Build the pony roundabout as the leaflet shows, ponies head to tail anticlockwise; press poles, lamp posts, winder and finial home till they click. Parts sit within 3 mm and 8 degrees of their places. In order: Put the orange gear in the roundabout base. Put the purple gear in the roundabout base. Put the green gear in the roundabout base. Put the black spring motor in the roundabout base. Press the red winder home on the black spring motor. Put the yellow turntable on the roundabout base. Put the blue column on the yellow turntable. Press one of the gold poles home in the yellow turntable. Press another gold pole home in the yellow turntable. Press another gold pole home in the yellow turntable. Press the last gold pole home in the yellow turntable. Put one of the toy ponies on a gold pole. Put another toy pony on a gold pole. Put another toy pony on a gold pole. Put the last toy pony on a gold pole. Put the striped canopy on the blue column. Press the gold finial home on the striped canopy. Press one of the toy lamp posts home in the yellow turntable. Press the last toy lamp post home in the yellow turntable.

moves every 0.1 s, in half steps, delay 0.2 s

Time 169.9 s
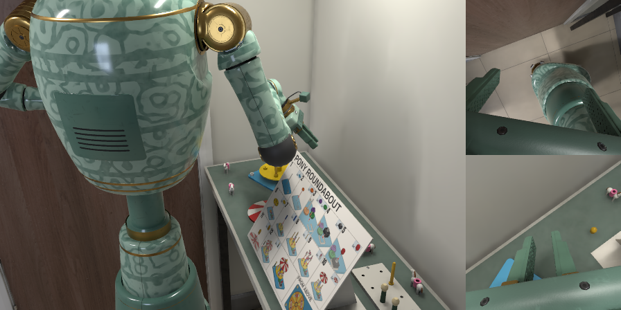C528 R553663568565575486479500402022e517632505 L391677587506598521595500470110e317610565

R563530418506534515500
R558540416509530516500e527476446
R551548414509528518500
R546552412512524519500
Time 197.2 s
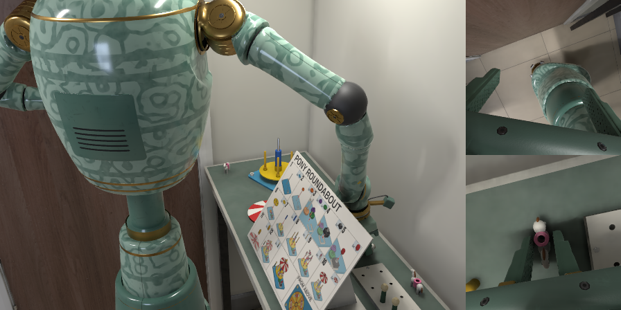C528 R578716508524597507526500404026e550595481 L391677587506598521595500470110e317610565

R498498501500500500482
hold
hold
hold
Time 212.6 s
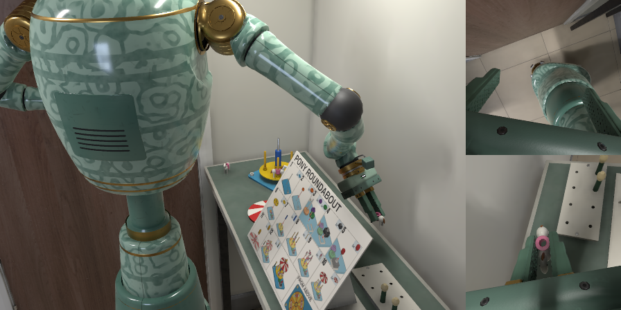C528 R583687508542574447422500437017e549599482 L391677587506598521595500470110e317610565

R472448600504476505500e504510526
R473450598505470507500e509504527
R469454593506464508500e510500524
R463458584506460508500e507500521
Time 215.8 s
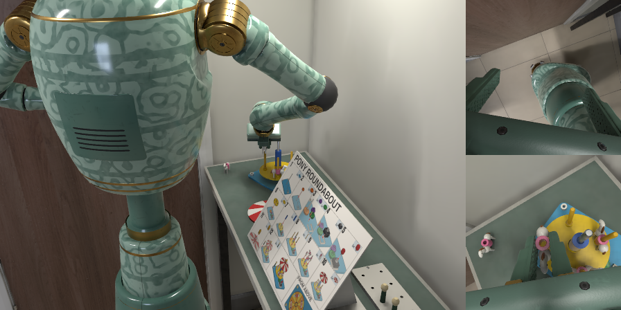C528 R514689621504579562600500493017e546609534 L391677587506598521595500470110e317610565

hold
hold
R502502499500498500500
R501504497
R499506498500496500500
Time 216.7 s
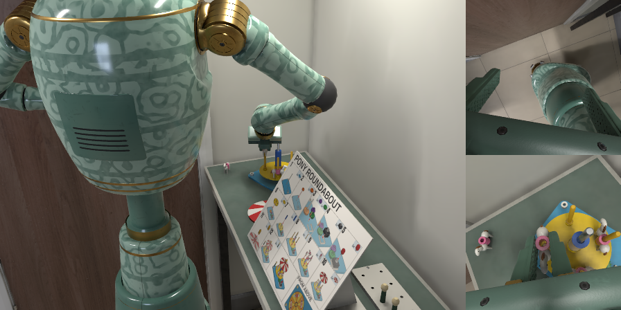C528 R514691620502579562600501495017e546609534 L391677587506598521595500470110e317610565

R499508498
hold
hold
R500500500
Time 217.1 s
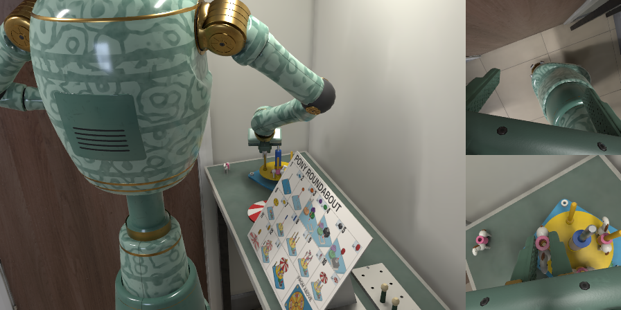C528 R514693620502579562600501495017e545610534 L391677587506598521595500470110e317610565

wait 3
R502508499
R502520499
R499536498
R497550499
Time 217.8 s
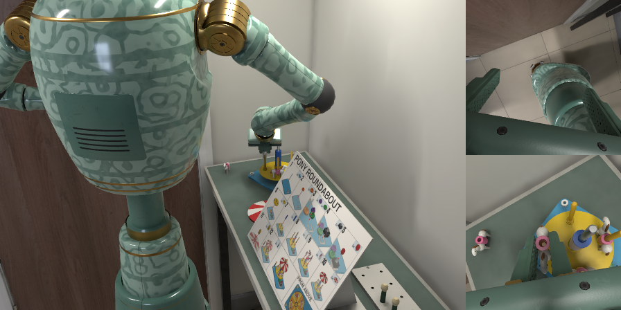C528 R514693620502579562600501495017e544611534 L391677587506598521595500470110e317610565

R500550500
R499540498
R499524498
R500512500500500500510
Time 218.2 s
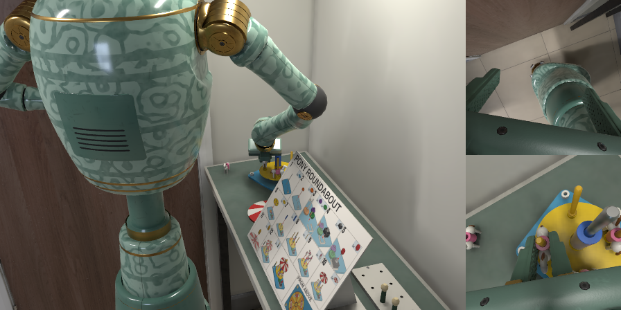C528 R514703620502579562600501495017e539615536 L391677587506598521595500470110e317610565

R500504500500500500507
hold
hold
hold
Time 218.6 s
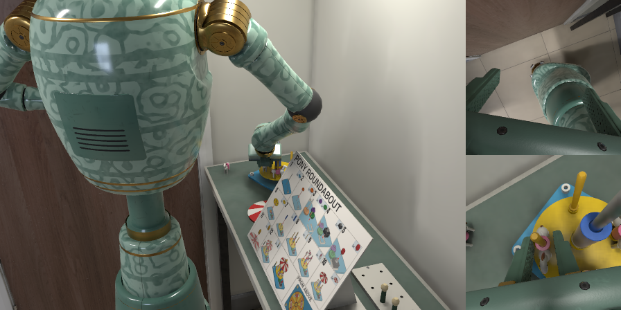C528 R514707620502579562600501496023e537617536 L391677587506598521595500470110e317610565

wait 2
R501494497
R501488493
R499474483
R496458476
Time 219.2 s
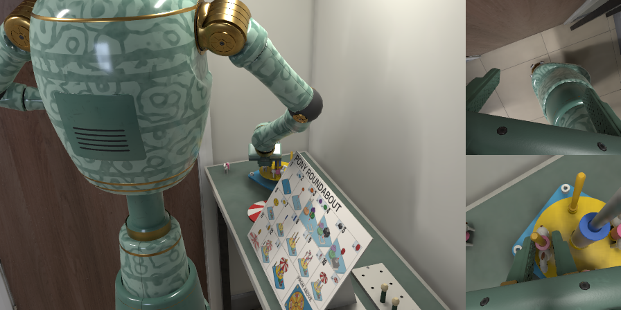C528 R514706620502579562600501495024e537617536 L391677588506598521595500470110e317610565

R492450469498502501500
R480448467497504499505
R456456473494506500500
R432468482490510502508
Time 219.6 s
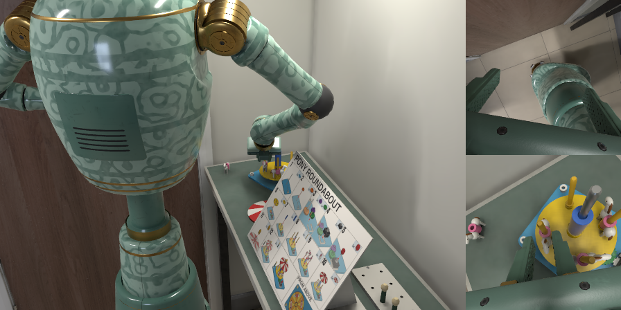C528 R513697614503579561600501494024e543613531 L391677587506598521595500470110e317610565

R413480495491510499500
R412486506493508499500
R433492510494506500500
R460496508
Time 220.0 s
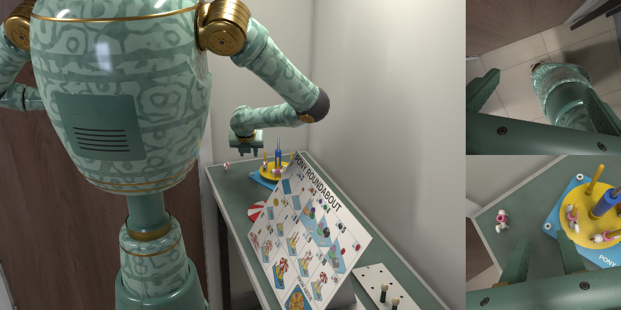C528 R497690611507583556599500488036e541615531 L391677587506598521595500470110e317610565

R482498503
hold
hold
hold
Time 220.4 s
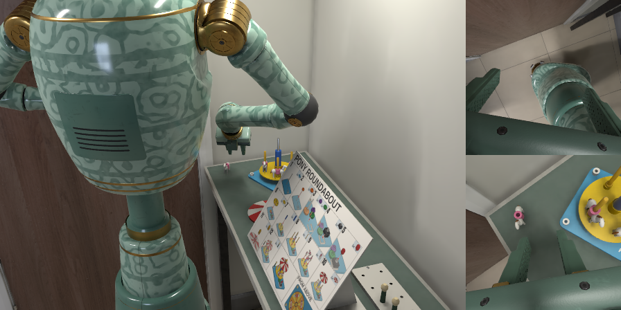C528 R489689613508584554599500486036e534619535 L391677587506598521595500469110e317610565

B504502500
B512505500
B519508500
B523511501
B524511501
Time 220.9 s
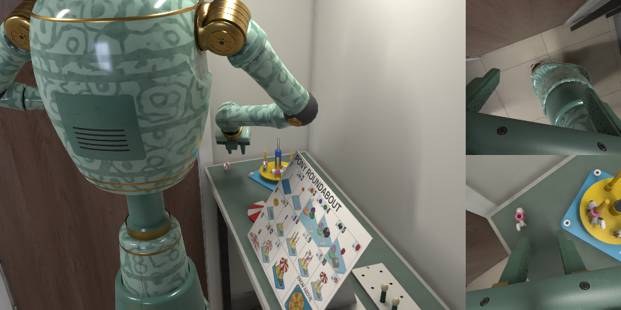C528 R489689614507584554599500486036e534619538 L390677589506597521595501470110e316610567

B522510500
B517508500
B510504500
hold
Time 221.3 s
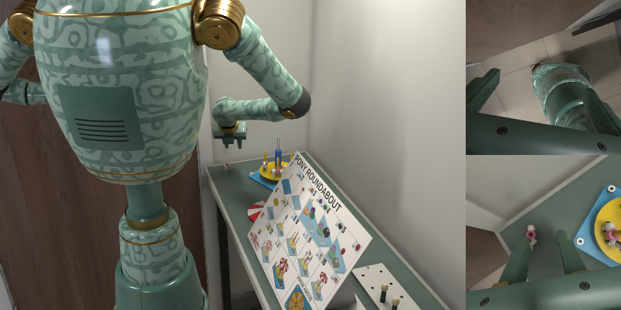C528 R486690626507584554599500486036e531619549 L387677601506598521595500470110e314610578

hold
hold
hold
hold
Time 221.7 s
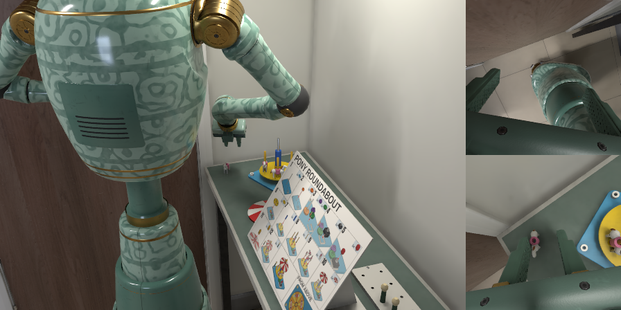C528 R486690629507584554599500486036e531619551 L387677603506598521595500470110e313610581

hold
hold
hold
R493510499498502501500
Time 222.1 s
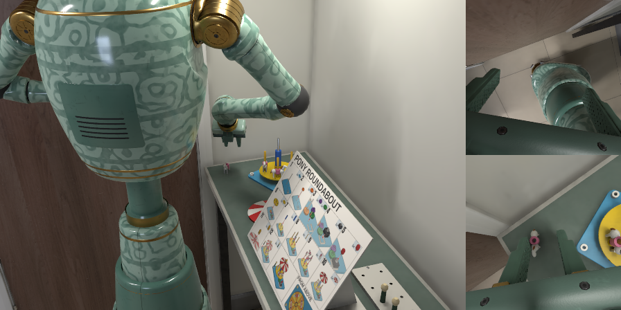C528 R486690629507584554599500486036e531619551 L387677603506598521595500470110e313610581

R486526497496506502500
R472550496492512501500
R465566495488514503500
R470554495490512502500
